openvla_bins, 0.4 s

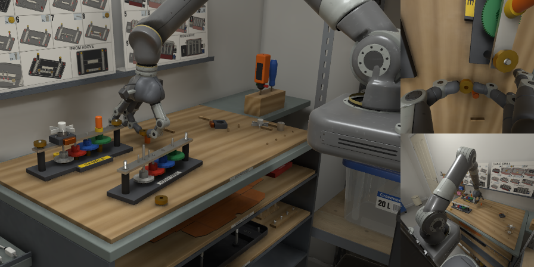R -163 0 1357, -8 93 35, -80 -27 54, 25, tips 0 -27 158, 30 106 171, 0 21 160, -30 105 172. Base. Camera 1375, 4 -95 -32

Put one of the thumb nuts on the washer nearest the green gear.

176 102 73 128 120 125 16 128 128 128 128 128 128 128 128 128 128 126 129 128 128 128
